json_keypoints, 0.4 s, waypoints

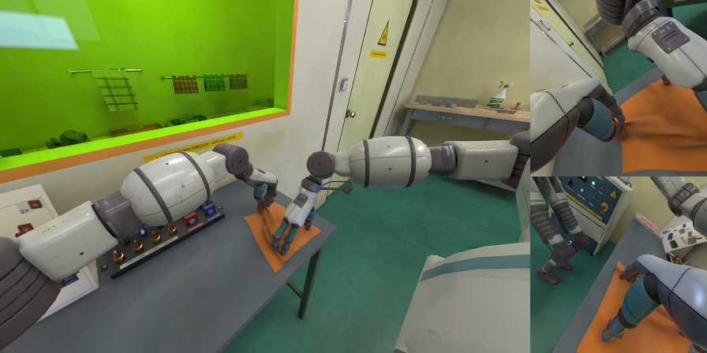R 458 -406 19, 1 0 -100, 0 100 0, 119, tips 21 -7 154, 30 129 154, 6 137 153. L 619 -409 62, 0 0 -100, 0 100 0, 0, tips 21 -49 152, 30 -67 154, 6 -66 153. Base. Head -42 32. Camera 230 -59 507, 63 -57 -53, -67 -74 0
{"right": {"points": [457.0, -405.7, 138.7, 457.6, -475.4, 18.8, 458.3, -336.4, 18.7], "thumb": [21.4, -7.2, 153.7], "index": [30.1, 129.3, 153.6], "middle": [5.5, 136.6, 152.5]}, "left": {"points": [619.0, -408.3, 181.8, 619.4, -398.8, 61.8, 619.4, -418.8, 61.9], "thumb": [21.4, -49.2, 152.3], "index": [30.3, -67.0, 154.2], "middle": [5.7, -66.2, 153.4]}, "base": [0.0, 0.0, 0.000], "head": [-0.733, 0.557]}

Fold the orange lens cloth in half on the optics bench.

{"right": {"points": [456.9, -407.9, 136.2, 458.3, -468.5, 15.8, 458.1, -345.7, 16.6], "thumb": [21.3, 1.8, 155.5], "index": [30.0, 123.1, 155.7], "middle": [5.5, 126.0, 155.2]}, "left": {"points": [618.8, -407.2, 180.8, 619.4, -398.6, 60.7, 619.5, -418.7, 61.0], "thumb": [22.4, -54.3, 150.4], "index": [29.7, -62.7, 153.0], "middle": [5.8, -65.4, 153.0]}, "base": [0.0, -0.6, -0.001], "head": [-0.729, 0.558]}
